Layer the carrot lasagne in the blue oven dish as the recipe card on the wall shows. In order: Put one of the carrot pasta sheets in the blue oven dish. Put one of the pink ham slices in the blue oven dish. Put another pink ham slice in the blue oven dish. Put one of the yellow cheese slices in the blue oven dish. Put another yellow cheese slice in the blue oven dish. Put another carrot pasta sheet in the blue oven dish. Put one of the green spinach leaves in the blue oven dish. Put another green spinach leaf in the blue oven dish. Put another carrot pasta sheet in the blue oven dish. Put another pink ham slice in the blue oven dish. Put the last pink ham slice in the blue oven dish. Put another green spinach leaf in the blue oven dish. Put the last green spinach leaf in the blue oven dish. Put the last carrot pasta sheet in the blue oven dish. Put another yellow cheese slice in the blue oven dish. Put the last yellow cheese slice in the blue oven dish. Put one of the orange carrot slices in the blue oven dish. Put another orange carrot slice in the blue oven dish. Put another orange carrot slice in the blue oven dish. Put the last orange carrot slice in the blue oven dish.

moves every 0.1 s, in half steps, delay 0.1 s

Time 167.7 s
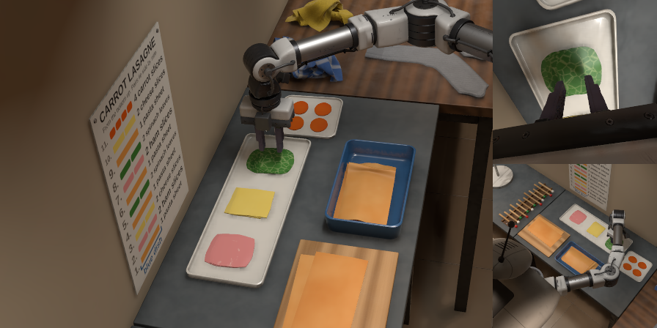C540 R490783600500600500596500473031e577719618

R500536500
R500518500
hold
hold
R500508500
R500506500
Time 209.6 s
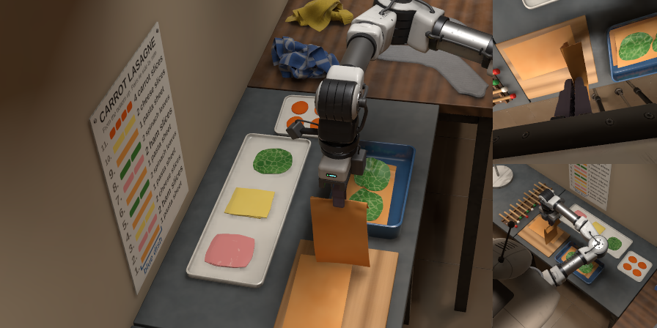C540 R522745516500600500531500595003e558701597

R539478594500498500500
R539494594500498500500
R535500589
R528500569502498498500e562490549
R520500548e552470532
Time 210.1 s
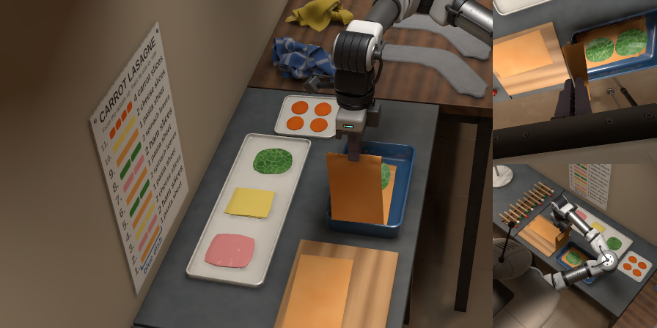C540 R532740538499600499530501595003e576696615

R511500525e530474515
R503500510500500500500e513490505
R500500500
hold
hold
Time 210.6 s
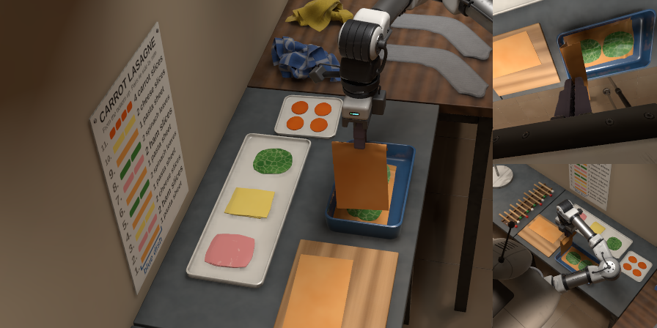C540 R535740545500600500529500596003e583692619

hold
hold
hold
hold
hold
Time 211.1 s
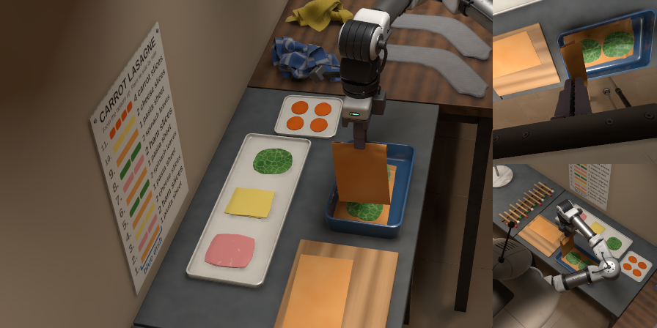C540 R535740545500600500529500596003e583692619

hold
hold
hold
hold
hold
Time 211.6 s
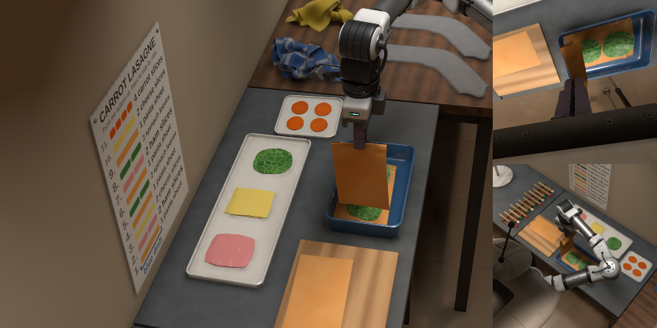C540 R535740545500600500529500596003e583692619

hold
hold
hold
hold
hold
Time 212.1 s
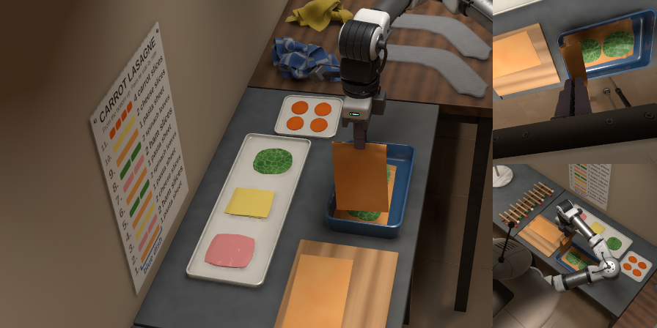C540 R535740545500600500529500596003e583692619

hold
hold
hold
hold
hold
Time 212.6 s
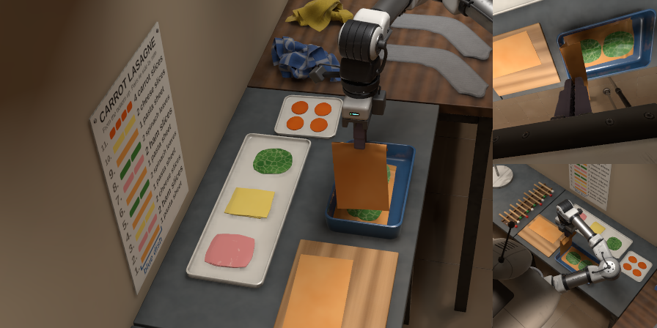C540 R535740545500600500529500596003e583692619

hold
hold
hold
hold
hold
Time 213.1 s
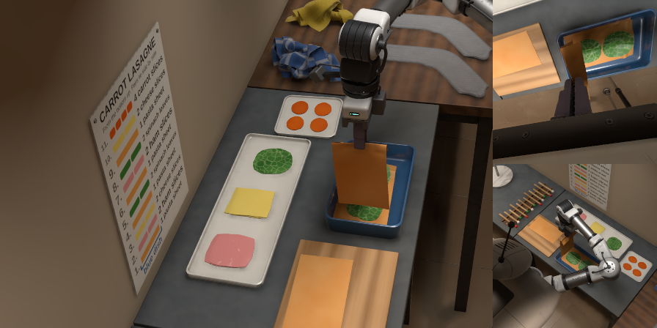C540 R535740545500600500529500596003e583692619

hold
hold
hold
hold
hold
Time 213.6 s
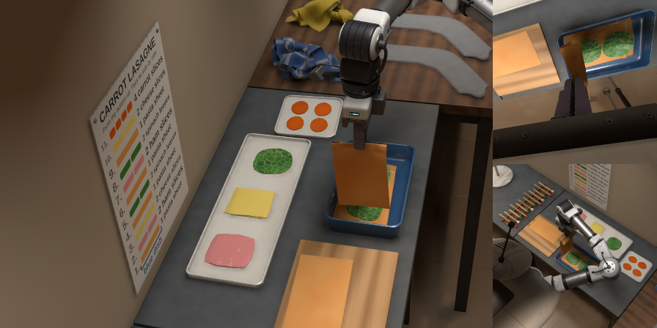C540 R535740545500600500529500596003e583692619

hold
hold
hold
hold
hold
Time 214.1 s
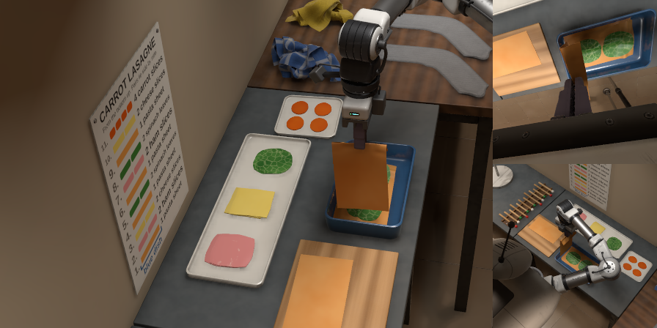C540 R535740545500600500529500596003e583692619

hold
hold
hold
hold
hold
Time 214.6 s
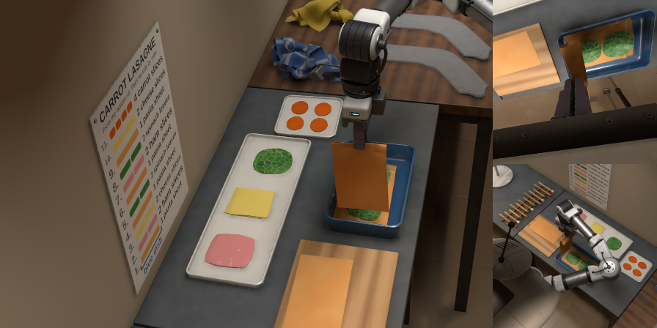C540 R535740545500600500529500596003e583692619

hold
hold
hold
hold
hold
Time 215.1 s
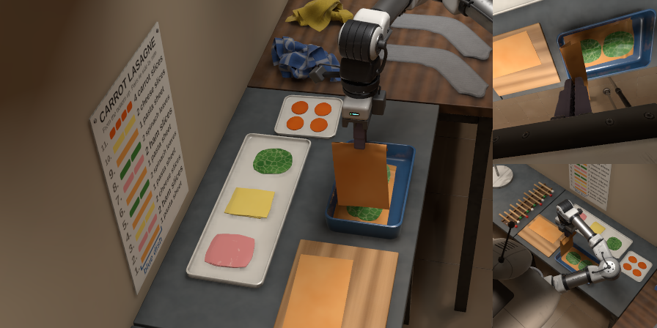C540 R535740545500600500529500596003e583692619

hold
hold
hold
hold
hold
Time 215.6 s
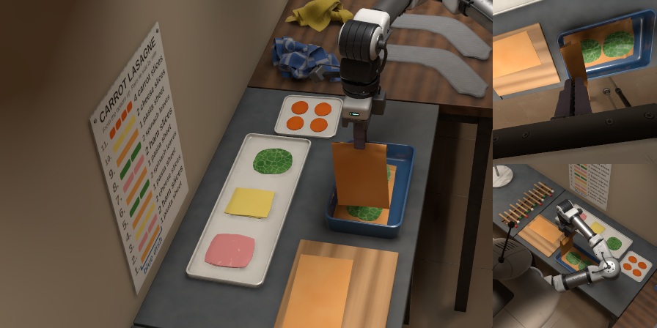C540 R535740545500600500529500596003e583692619

R500524498
R502546498
R503554506
R506546515
R510538535
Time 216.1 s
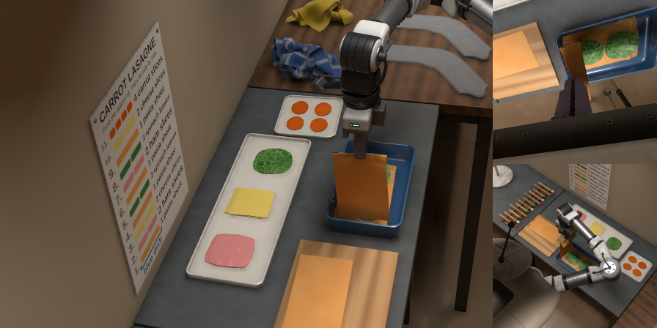C540 R535748545500600500529500596003e584697621

R517532556
R521534572
R521540578
R522546580
R523552578
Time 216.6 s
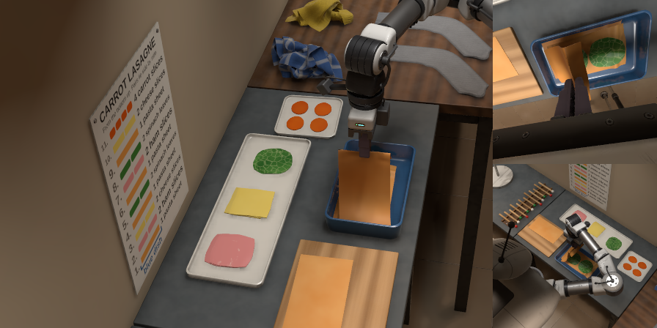C540 R540757559500600500529500596003e596702628

R523556574
R520560570
R520564566
R519566560
R514562547
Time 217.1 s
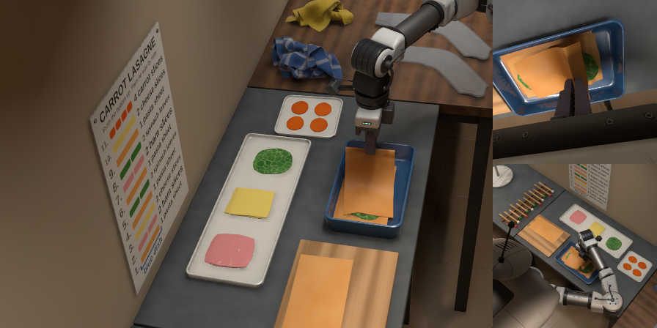C540 R546773579500600499529501596003e617712635

R510554531
R504542514
R500530500
R497522492
R497520488
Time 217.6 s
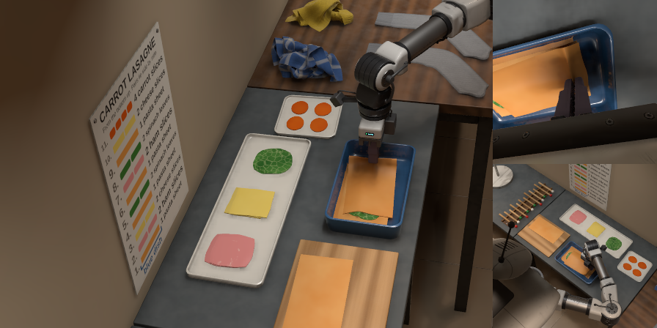C540 R547784584500600499529501596003e620716635

R497520494
R500522500502498498531
R502516504
R502506502500500500500
Re508510501
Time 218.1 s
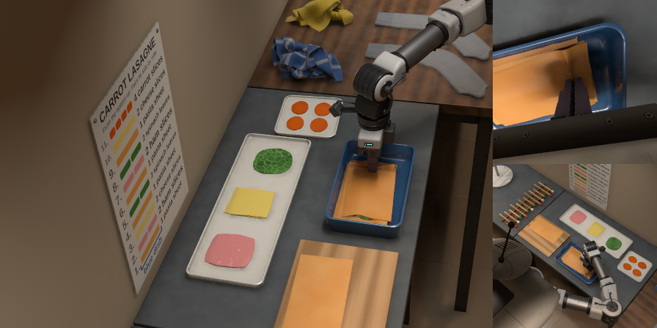C540 R547789583500600500528500596003e618718635

R500504500
hold
hold
hold
hold
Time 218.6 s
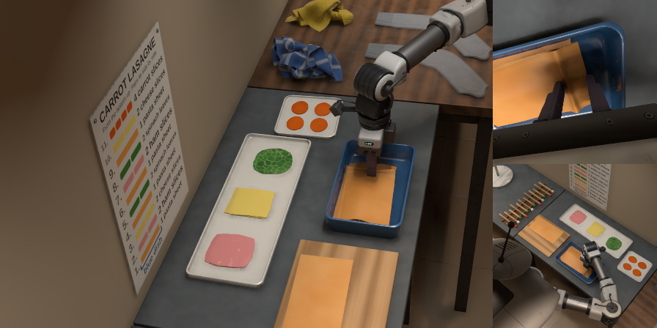C540 R547789584500600500529500596034e619719635

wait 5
R500474498500504500500
R498444496500510500500
R485432490500520500500
R467442480500528500500
R446466466500536500500
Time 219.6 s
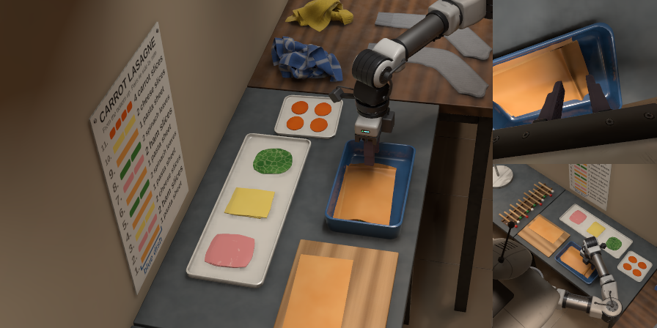C540 R545778582500600500538500592034e618715635

R430486456502540500500
R423498449502540500500
R423500449500540502500
R423500449500540502500
R424500451500540502500
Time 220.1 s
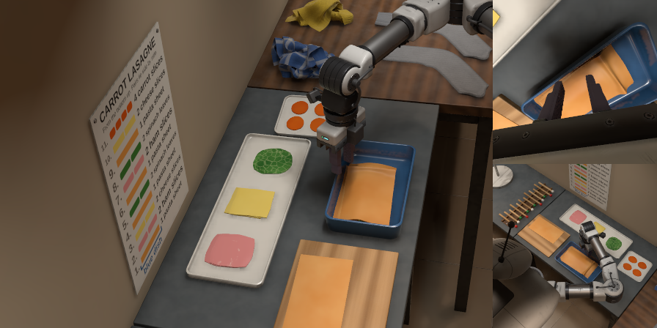C540 R527775571500600500568500574034e597713629

R421500449500540502500e420506455
R423500449500540502500e424510451
R423500449500540500500
R424500451500540500500
R424500451502540502500
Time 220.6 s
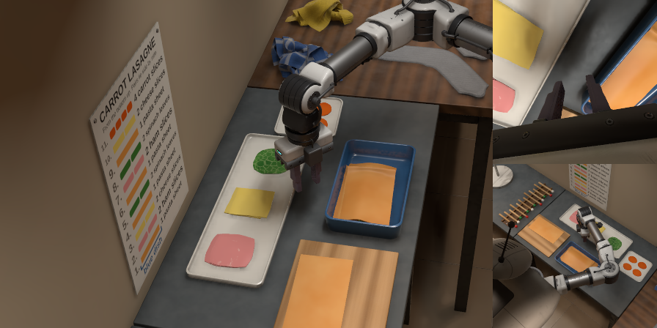C540 R506775558501600500589499545034e576714617

R424500451502538502500
R425500448500538502500
R425500448500540502500
R424500451500540502500
R424500451502540502500
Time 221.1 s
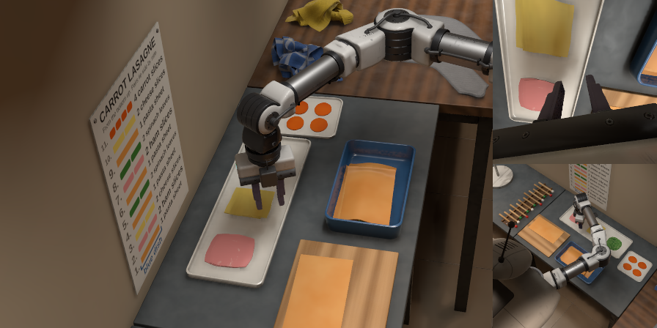C540 R486775546501600500599499511034e559714601

R424500451502540502500
R426500450500540502500
R432500454500536502500
R441500461500530502500
R463498478500518502500
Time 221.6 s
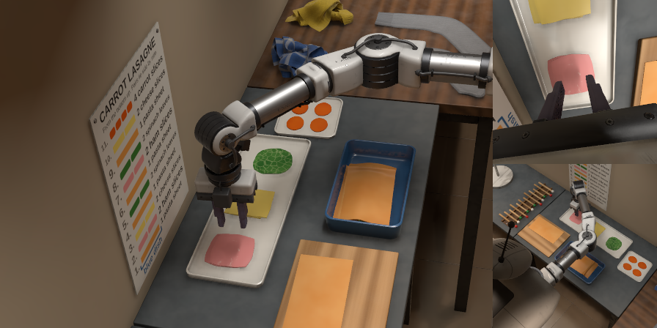C540 R467775533501600500597499477034e547715578

R485500494
hold
hold
R502526500
R502550500502496500500
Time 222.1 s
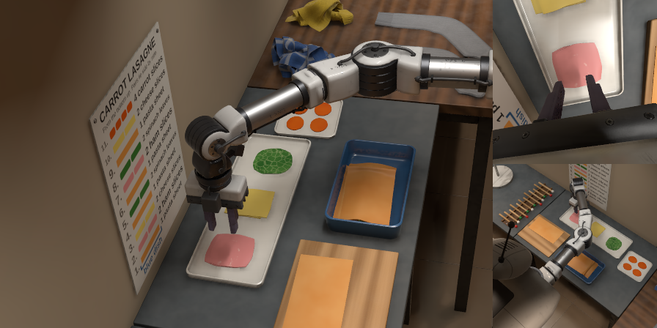C540 R464776532500600500596500472034e544715572

R502566500
R500564500500496500500
R502552500
R502536500
R500516500
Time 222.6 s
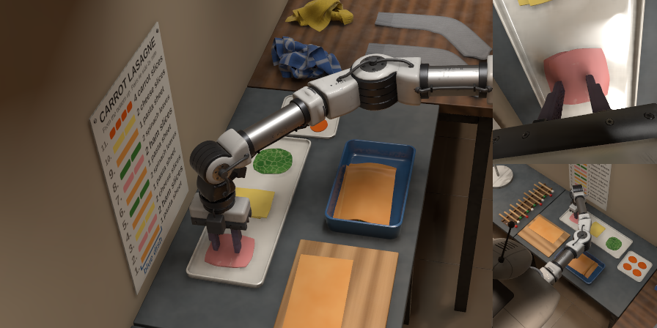C540 R464789531500600500597500474034e544721570

R500508502
hold
hold
R500508502500500498490
R500508502500500498490
R500508500500500498490
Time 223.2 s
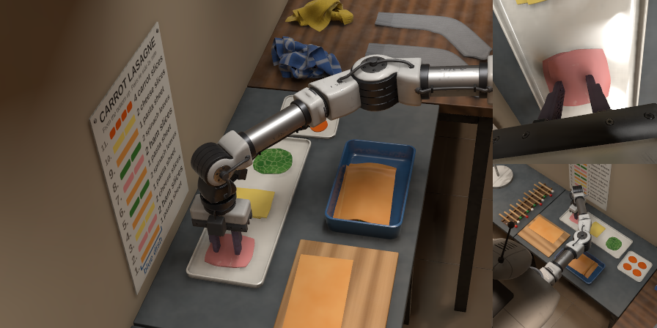C540 R464790532500600500597500474034e544722571

R500508500500500498490
R502508500502500498490
R504508500502500498490
R504508500500500498492
R502508500500500500495
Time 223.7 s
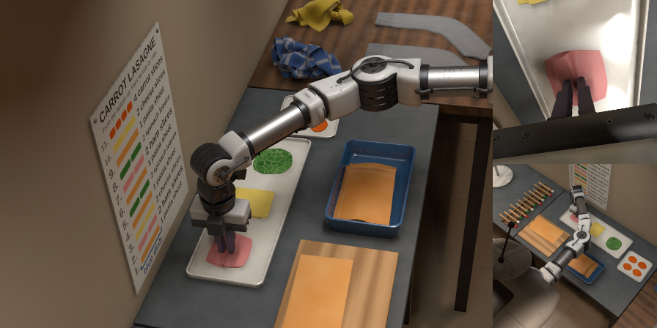C540 R464790532500600500597500474005e544722570

hold
hold
R502508500500500498500
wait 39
R500504500
R500500500
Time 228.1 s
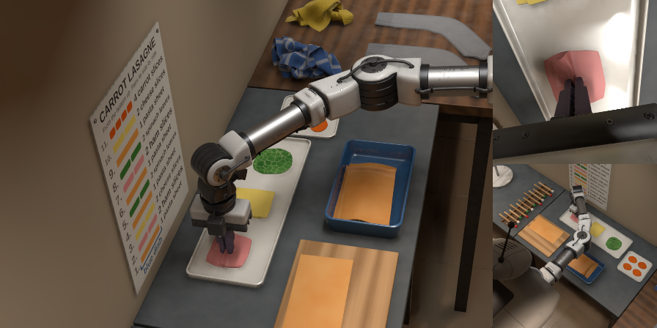C540 R464790532499600500597500474003e544722571

R500498500
hold
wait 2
R506476499
R514448498
R526422501
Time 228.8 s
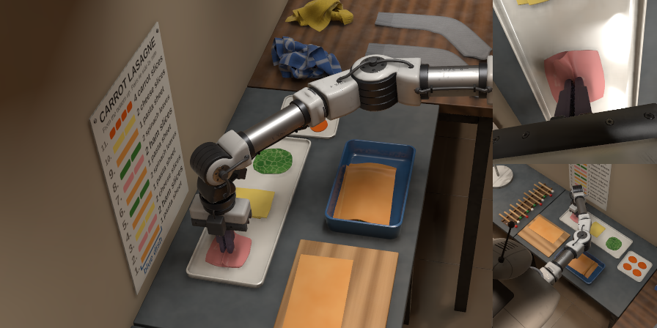C540 R465788531500600500597500474003e544721571

R539414505
R557426519
R574448533500502500500
R586474548
R589490556e558504598
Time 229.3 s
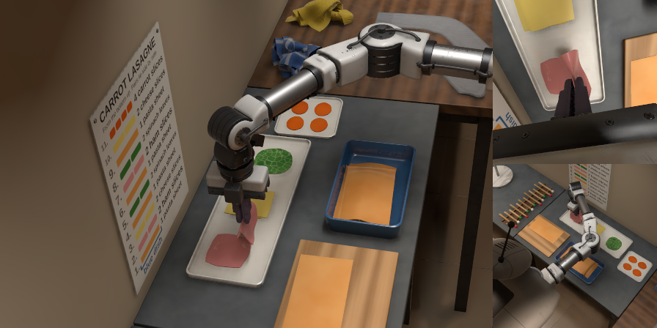C540 R479770536499600500596501474003e553711591

R591498558e563508593
R593500557
R593500557500502498500
R593500557
R593500557
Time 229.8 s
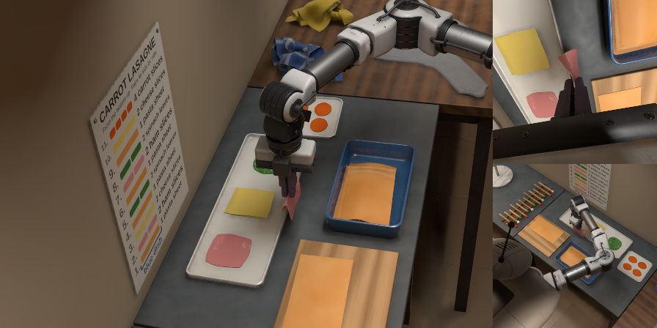C540 R501769549500600500596500473003e566711609

R593500557
R591500558498502500500
R591500558
R593504557
R593510555
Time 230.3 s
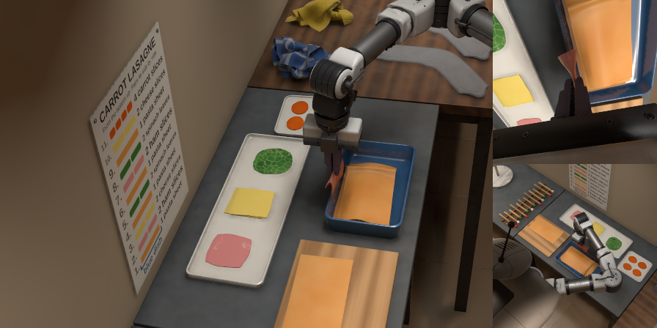C540 R525769563499600500596501472003e589711626

R589514552e599512537
R580516545e592514529
R565514535500502498500e575508519
R545510523e552502512
R524504513e527502505
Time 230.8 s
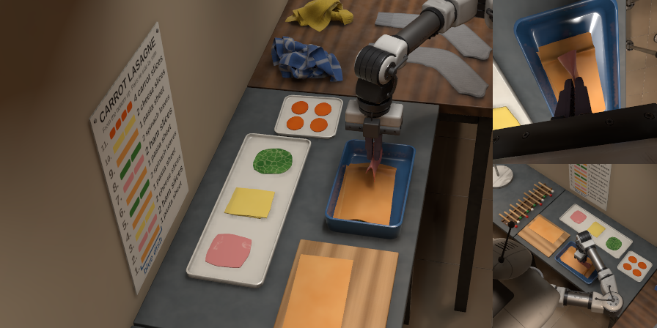C540 R547772574500600500596500471003e613713634

hold
hold
hold
hold
hold
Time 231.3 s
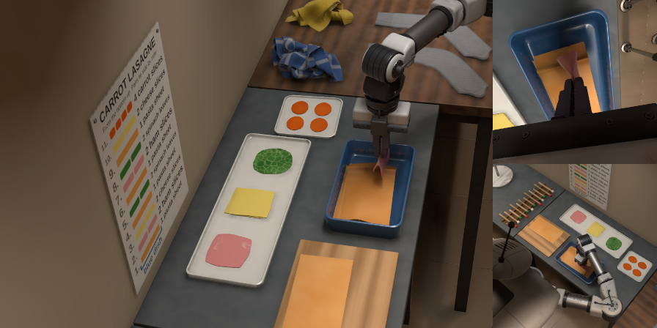C540 R550773576500600500596500471003e617713635

hold
hold
hold
hold
hold
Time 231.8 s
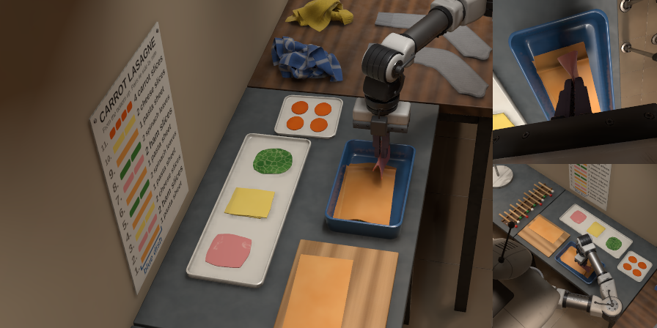C540 R550773576500600500596500471003e617713635

hold
hold
hold
hold
hold
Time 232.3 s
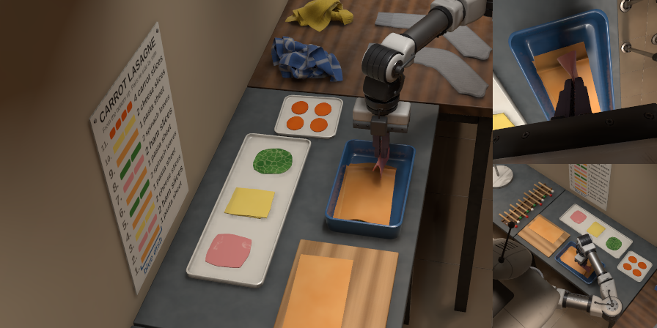C540 R550773576500600500596500471003e617713635

hold
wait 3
R496512498
R488524497
R470528500
R454524505
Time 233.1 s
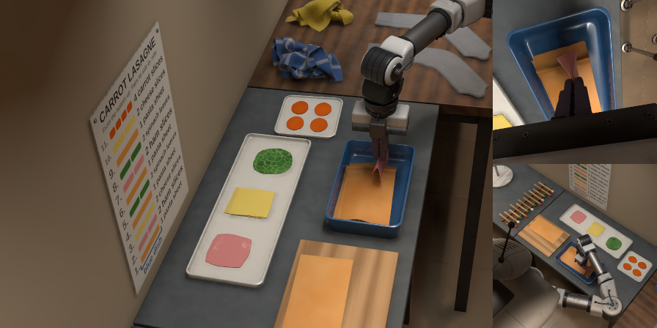C540 R549775576500600500596500471003e616715635

R453524508
R463526508
R484526504
R504524498
R518522496
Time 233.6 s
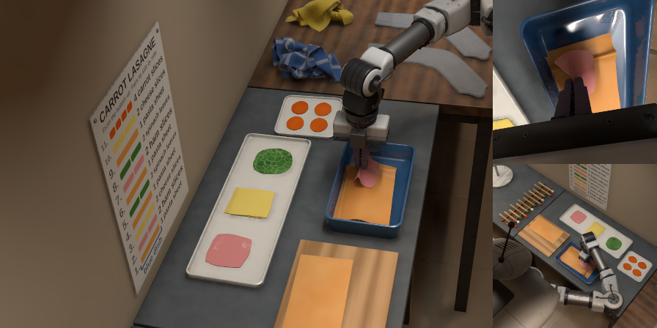C540 R540782577500600499596500471003e609718633

R520520496
R512522497
R502526500502500500533
R498520500
hold
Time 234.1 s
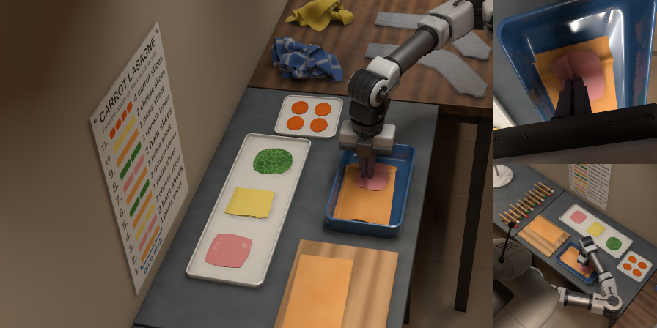C540 R543788576500600500596500471003e610720633

hold
hold
hold
hold
hold
R500476500
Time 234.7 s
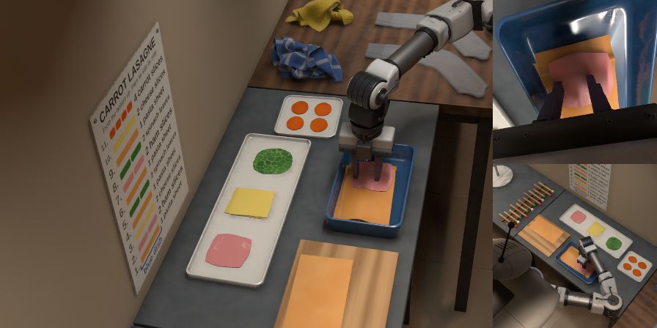C540 R542788576500600500596500471036e610720633

R498446498498500500497e500480500
R483434492e483476496
R468444482500500500500
R440468467
R418486453500502500500
